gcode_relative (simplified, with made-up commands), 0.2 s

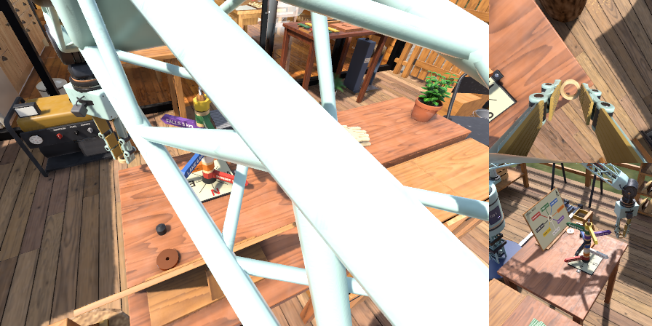R 1047 256 108, 1 0 -100, 70 71 1, 39. Base. Camera 350 144 617, 66 -32 -68, -41 -91 3

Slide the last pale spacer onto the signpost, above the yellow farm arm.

G91 G1 X-12.7 Y-22.8 Z50.2 A0.0 B0.0 C0.0 S0.0
